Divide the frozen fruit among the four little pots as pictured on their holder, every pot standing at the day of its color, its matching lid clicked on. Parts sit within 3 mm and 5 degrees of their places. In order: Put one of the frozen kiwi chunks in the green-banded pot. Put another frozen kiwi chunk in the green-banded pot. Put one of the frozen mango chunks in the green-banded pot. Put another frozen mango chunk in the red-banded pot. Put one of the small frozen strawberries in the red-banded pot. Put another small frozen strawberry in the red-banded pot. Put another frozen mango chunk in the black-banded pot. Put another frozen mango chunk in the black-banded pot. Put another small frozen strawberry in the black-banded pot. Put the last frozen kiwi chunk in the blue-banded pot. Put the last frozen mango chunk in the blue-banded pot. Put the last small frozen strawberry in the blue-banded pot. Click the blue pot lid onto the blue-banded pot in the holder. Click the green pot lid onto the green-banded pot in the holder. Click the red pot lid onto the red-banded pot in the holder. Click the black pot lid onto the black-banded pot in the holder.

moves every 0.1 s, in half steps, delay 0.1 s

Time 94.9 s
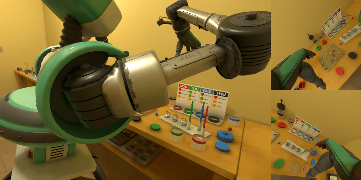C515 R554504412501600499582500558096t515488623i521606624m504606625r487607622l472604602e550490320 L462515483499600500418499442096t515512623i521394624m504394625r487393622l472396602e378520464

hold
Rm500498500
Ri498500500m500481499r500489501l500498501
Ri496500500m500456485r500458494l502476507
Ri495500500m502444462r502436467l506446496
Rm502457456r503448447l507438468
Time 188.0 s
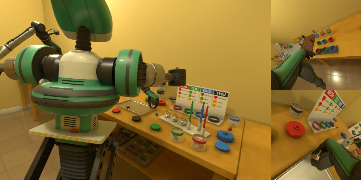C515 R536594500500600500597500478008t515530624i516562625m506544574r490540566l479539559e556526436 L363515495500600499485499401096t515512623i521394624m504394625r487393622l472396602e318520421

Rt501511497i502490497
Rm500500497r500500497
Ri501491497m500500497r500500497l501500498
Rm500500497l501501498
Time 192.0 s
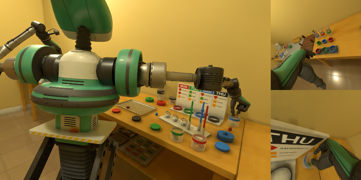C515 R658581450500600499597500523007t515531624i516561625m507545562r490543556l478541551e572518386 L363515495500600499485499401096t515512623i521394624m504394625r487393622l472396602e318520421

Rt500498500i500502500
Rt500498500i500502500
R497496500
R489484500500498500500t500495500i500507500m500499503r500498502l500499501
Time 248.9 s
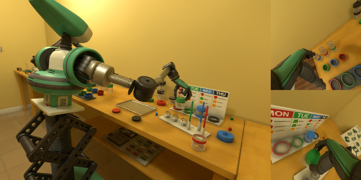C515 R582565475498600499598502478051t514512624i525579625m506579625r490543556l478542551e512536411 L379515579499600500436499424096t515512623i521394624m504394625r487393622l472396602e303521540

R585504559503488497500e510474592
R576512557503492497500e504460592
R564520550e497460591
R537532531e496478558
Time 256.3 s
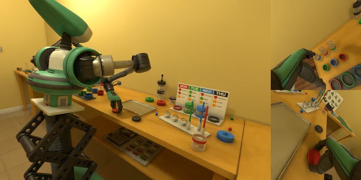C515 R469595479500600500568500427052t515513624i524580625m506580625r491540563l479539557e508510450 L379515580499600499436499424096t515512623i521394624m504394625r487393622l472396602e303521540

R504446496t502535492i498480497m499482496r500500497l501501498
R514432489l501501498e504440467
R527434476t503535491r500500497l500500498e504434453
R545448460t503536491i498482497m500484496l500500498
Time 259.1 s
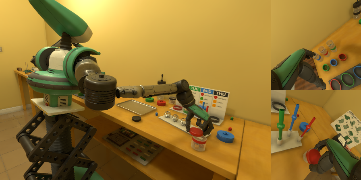C515 R574578389498600500598502482052t515513624i523579625m506580625r490542556l478542551e473526354 L379515579499600500436499424096t515512623i521394624m504394625r487393622l472396602e303521540

R510498493
R501498499500500497500
hold
hold
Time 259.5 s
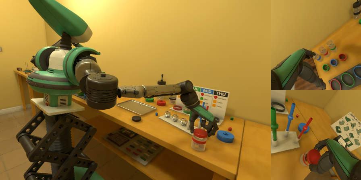C515 R575578388499600500598500483052t515513624i523579625m506580625r490542556l478542551e474526354 L379515579499600499436499424096t515512623i521394624m504394625r487393622l472396602e303521540

Rt502536491
hold
hold
R500500503
hold
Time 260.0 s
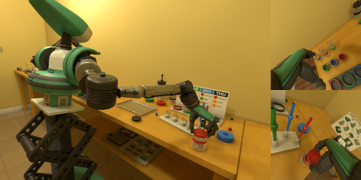C515 R575578388500600500598500483052t514513624i523579625m506580625r490542556l478542551e474526354 L379515579499600500436499424096t515512623i521394624m504394625r487393622l472396602e303521540

hold
hold
R501504501
R504508504
R503512503
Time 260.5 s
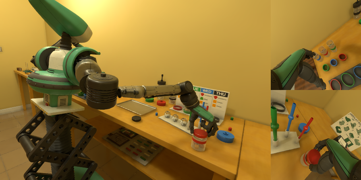C515 R575579389500600500598500483052t514513624i523579625m506580625r490542556l478542551e474526355 L379515579499600500436499424096t515512623i521394624m504394625r487393622l472396602e303521540

R500516500
R500516500
R500516500
R500518500
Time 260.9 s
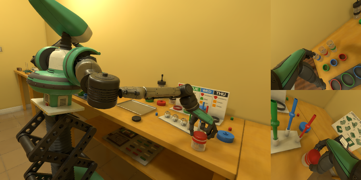C515 R576582389500600500598500483052t514513624i523579625m506580625r490542556l478542551e475526355 L379515579499600500436499424096t515512623i521394624m504394625r487393622l472396602e303521540

R499522499
R499530499499500501500
R500536497e503506503
Re497508500
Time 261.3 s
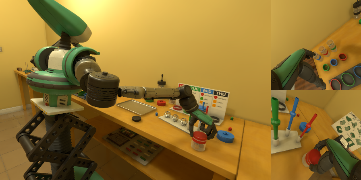C515 R576583389501600500598499483052t513513624i523579625m505580625r490542556l478542551e475526355 L378515580500600499436499424096t515512623i521394624m504394625r487393622l472396602e303521540

R500534497
hold
R499530496
R499518496
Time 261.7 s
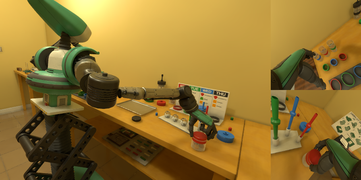C515 R576583389501600500598499483051t513513624i523579625m505580625r490542556l478542551e475526355 L378515580500600499436499424096t515512623i521394624m504394625r487393622l472396602e303521540

R500506497
R500490497
R499478499
R500478500
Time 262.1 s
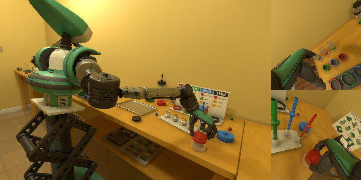C515 R576581389499600499598500483052t513513624i523579625m506580625r490542556l478542551e475526355 L380515579499600500436499424096t515512623i521394624m504394625r487393622l472396602e303521540

R499488501
hold
hold
R490482513e496506499
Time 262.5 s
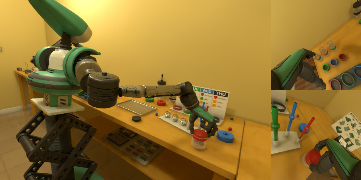C515 R575579389500600499598500483052t513513624i523579625m506580625r490542556l478542551e475525355 L379515579499600500436499424096t515512623i521394624m504394625r487393622l472396602e303521540

R476464530e490508496
R462452549e494502497
R453448564e497496497
R450448572e504496501
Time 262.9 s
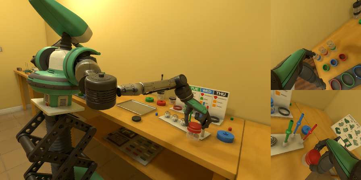C515 R568570399500600499598500483052t513513624i523579625m506580625r490542556l478542551e473526354 L379515579499600500436499424096t515512623i521394624m504394625r487393622l472396602e303521540

R453452578e514496506
R458456585e527494513
R463464590e540490520
R473472595500498500500e551484528
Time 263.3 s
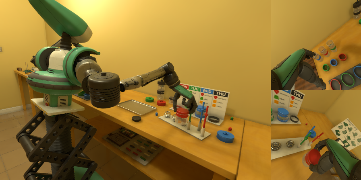C515 R560561414500600499598500482052t513513624i523579625m506580625r490542556l478542551e476525355 L379515579499600500436499424096t515512623i521394624m504394625r487393622l472396602e303521540

R486482599500496500500e559478537
R497492602e566478550
R508498602500498503500
R518502600
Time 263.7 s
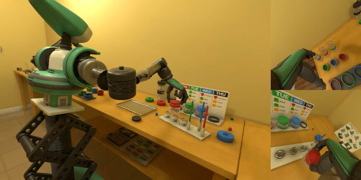C515 R558558438500600499599500484052t513513624i523579625m506580625r490542556l478542551e492520367 L379515579499600500436499424096t515512623i521394624m504394625r487393622l472396602e303521540

R525506599
R532510595
R538512592
R545514591501502499500
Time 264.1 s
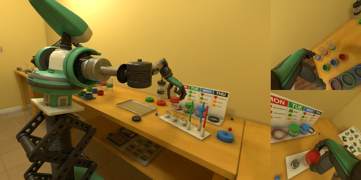C515 R564560459499600499599501484052t513513624i523579625m506580625r490542556l478542551e506514384 L379515579499600500436499424096t515512623i521394624m504394625r487393622l472396602e303521541

R549518589e540482591
R549520586
R549520586
R547528586
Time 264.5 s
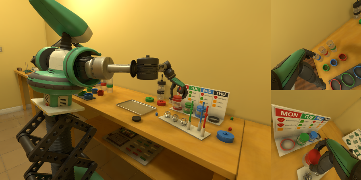C515 R575565479499600499599501483052t513513624i523579625m506580625r490542556l478542551e513512405 L379515579499600500436499424096t515512623i521394624m504394625r487393622l472396602e303521541

R542530585
R537528579
R530526572
R521524561
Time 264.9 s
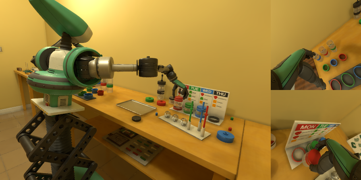C515 R582570494499600499599501483052t513513624i523579625m506580625r490542556l478542551e515513422 L379515580499600500436499424096t515512623i521394624m504394625r487393622l472396602e303521541

R514518545
R508508523
hold
hold
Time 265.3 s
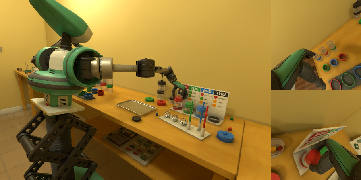C515 R584574503500600499599500484052t513513624i523579625m506580625r490542556l478542551e513516435 L379515580499600499436499424096t515512623i521394624m504394625r487393622l472396602e303521541

hold
hold
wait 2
R501498499
hold
